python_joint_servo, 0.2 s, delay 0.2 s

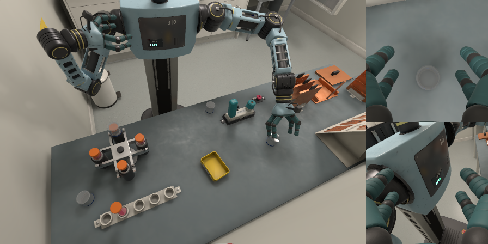R joints 18 29 23 138 -29 102 -94, 185 -169 1188, -51 85 -16, 84 45 -29, 85, tips 19 -51 131, 19 51 131, -19 51 131, -19 -51 131. L joints 57 82 -72 98 -112 32 -68, 579 440 900, 71 -5 -70, -7 -100 0, 85, tips 19 51 131, 19 -50 131, -19 -50 131, -19 51 131. Torso joints 671. Base. Camera 861 -94 1541, -55 15 -82, 22 98 4
right.servo_j([0.320, 0.502, 0.407, 2.406, -0.499, 1.785, -1.648])
right.gripper.move(0.085)
right.move_thumb(0.019, -0.051, 0.131)
right.move_index(0.019, 0.051, 0.131)
right.move_middle(-0.019, 0.051, 0.131)
right.move_ring(-0.019, -0.051, 0.131)
left.servo_j([0.995, 1.430, -1.254, 1.705, -1.959, 0.563, -1.188])
left.gripper.move(0.085)
left.move_thumb(0.019, 0.051, 0.131)
left.move_index(0.019, -0.050, 0.131)
left.move_middle(-0.019, -0.050, 0.131)
left.move_ring(-0.019, 0.051, 0.131)
torso.move(0.671)
base.move(0.000, 0.000, 0.000)

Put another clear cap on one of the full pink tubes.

right.move_index(0.019, 0.050, 0.131)
right.move_middle(-0.019, 0.050, 0.131)
right.move_ring(-0.019, -0.050, 0.131)
left.servo_j([0.986, 1.423, -1.259, 1.704, -1.979, 0.553, -1.171])
left.gripper.move(0.082)
left.move_thumb(0.019, 0.048, 0.131)
left.move_index(0.019, -0.048, 0.131)
left.move_middle(-0.019, -0.047, 0.131)
left.move_ring(-0.019, 0.048, 0.131)
